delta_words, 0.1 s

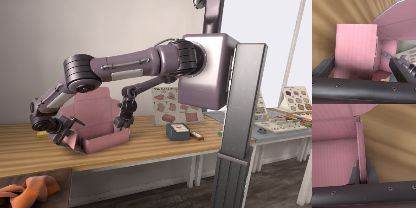R -195 435 1027, -31 89 33, 71 -2 71, 9. L -382 380 837, 31 58 75, 44 -79 44, 110. Base. Camera 1261, 1 23 97, 100 -6 0

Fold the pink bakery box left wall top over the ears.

R down 8 away 2 tipaway 3 tipleft 1 close 2 L right 6 up 8 away 5 tipaway 3 ccw 4 tipleft 1 B500500500
